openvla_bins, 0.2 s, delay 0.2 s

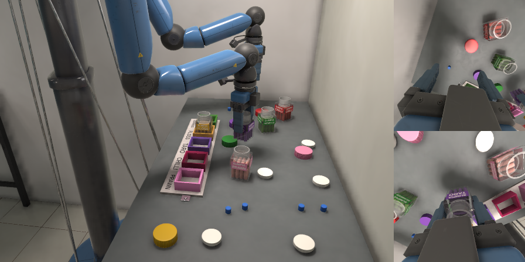R 151 -20 998, 3 89 46, -57 39 -72, 60. L 226 -236 1267, 2 89 45, 18 44 -88, 94. Base. Camera 541, -2 -89 -45

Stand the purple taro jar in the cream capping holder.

95 126 130 127 105 117 150 128 128 128 128 128 128 255 128 128 128
